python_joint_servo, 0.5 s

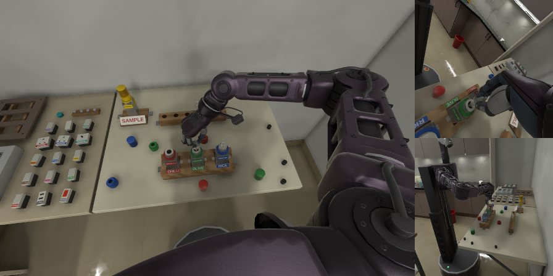R joints 73 51 -89 110 104 -55 -51, 401 -82 182, 0 1 -100, -18 98 1, 6, tips 12 29 104, 20 46 105, 6 50 105, -8 36 47, -18 35 42. Torso joints 773. Base. Head -19 58. Camera 117 -25 660, 51 -17 -84, -32 -95 0
arm.servo_j([1.273, 0.894, -1.550, 1.927, 1.814, -0.967, -0.887])
arm.gripper.move(0.006)
arm.move_thumb(0.012, 0.029, 0.104)
arm.move_index(0.020, 0.046, 0.105)
arm.move_middle(0.006, 0.050, 0.105)
arm.move_ring(-0.008, 0.036, 0.047)
arm.move_little(-0.018, 0.035, 0.042)
torso.move(0.773)
base.move(0.000, 0.000, 0.000)
head.move(-0.325, 1.004)

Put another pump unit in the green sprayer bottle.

arm.servo_j([1.204, 0.879, -1.565, 1.883, 1.778, -0.922, -0.937])
arm.gripper.move(0.000)
arm.move_thumb(0.014, 0.045, 0.098)
arm.move_index(0.018, 0.039, 0.102)
arm.move_middle(0.005, 0.041, 0.101)
arm.move_ring(-0.009, 0.035, 0.047)
arm.move_little(-0.018, 0.035, 0.043)
head.move(-0.323, 1.005)
